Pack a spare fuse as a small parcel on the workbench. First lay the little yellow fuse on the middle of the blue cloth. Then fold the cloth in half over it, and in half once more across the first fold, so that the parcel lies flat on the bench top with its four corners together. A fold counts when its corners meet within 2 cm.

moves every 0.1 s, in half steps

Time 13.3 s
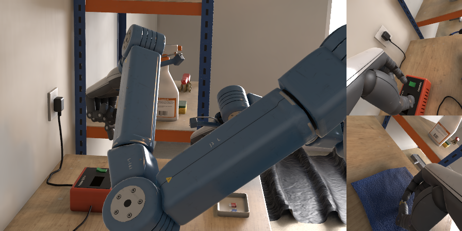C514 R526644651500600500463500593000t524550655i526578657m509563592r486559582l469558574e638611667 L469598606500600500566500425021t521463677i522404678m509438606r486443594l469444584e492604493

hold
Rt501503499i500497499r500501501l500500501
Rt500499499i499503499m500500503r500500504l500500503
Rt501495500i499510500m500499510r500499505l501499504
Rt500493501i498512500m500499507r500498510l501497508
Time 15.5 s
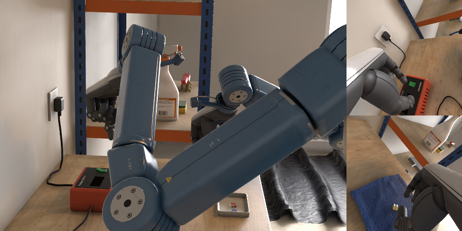C514 R526630651500600500464500593012t524542655i525591656m509562605r486557594l470556585e634606670 L469599606500600500566500425021t521463677i522404678m509438606r486443594l469444584e492604493

hold
hold
Le492488494
Le479466477
Le471450467
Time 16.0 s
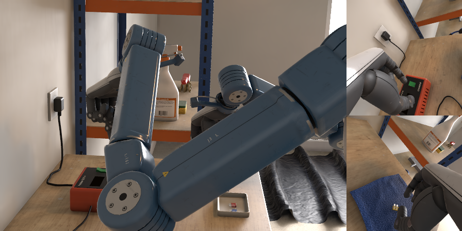C514 R526630651500600500464500593012t524543655i525591656m509562605r486557594l470556584e634606670 L469599606500600500566500425021t521463677i522404678m509438606r486443594l469444584e490600491

L502494500e471444465
Le473444467
R504498500 Le475444469
Le477444471
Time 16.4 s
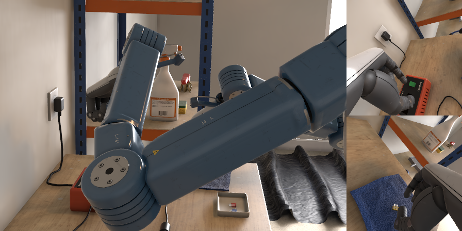C514 R526630651500600500464500593012t524543655i525591656m509562605r486557594l470556584e634606670 L469599606500600499566500425021t521463677i522404678m509438606r486443594l469444584e484588483

Le479444473
Le481446475
Le483448477
Le485450481
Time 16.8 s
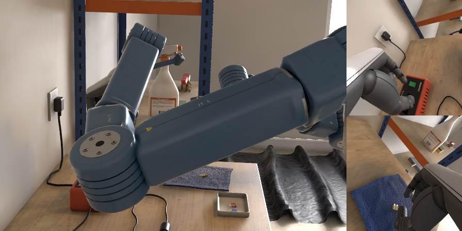C514 R526630651500600500464500593012t524543655i525591656m509562605r486557594l470556584e634606670 L469599606500600499566500425021t521463677i522404678m509438606r486443594l469444584e479576478

Le485448483
Le487452485
Le489454488
Le490456490
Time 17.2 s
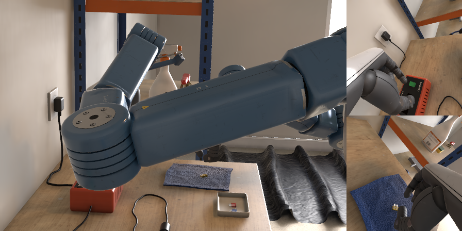C514 R526630651500600500464500593012t524543655i525591656m509562605r486557594l470556584e634606670 L469599606500600499566500425021t521463677i522404678m509438606r486443594l469444584e476565475

Le492460492
Le492460494
Le492460494
Le494468496
